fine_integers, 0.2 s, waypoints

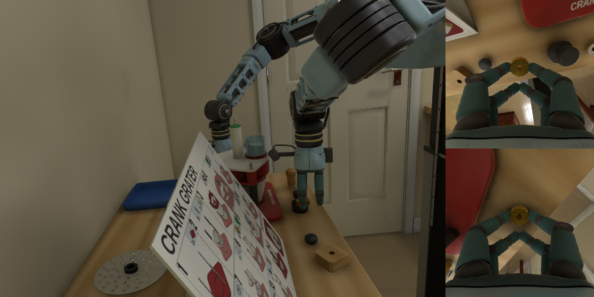R 504 -251 17, -1 0 -100, 53 -85 0, 23, tips 19 -20 131, 19 19 131, -19 6 127, -19 -7 127. L 307 84 65, -1 0 -100, -27 -96 0, 23, tips 18 20 131, 19 -20 131, -19 -7 127, -19 6 127. Base. Camera 485 810 414, 2 -96 -27, -99 1 -10
50417,-25078,1673,-30203,-8570,80,2330,1885,-2014,13092,1857,1936,13100,-1857,551,12658,-1857,-663,12679,30738,8438,6541,-31112,4245,132,2343,1824,1966,13053,1857,-1998,13078,-1857,-655,12665,-1857,584,12673,0,0,0

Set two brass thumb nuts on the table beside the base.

50423,-25086,1691,-30200,-8568,78,889,1880,-580,12571,1957,-205,12162,-1857,-25,12354,-1857,-112,12420,30429,8578,3703,-29715,10098,143,855,1843,716,12581,1557,98,12281,-1857,-65,12376,-1857,-20,12406,4,7,1
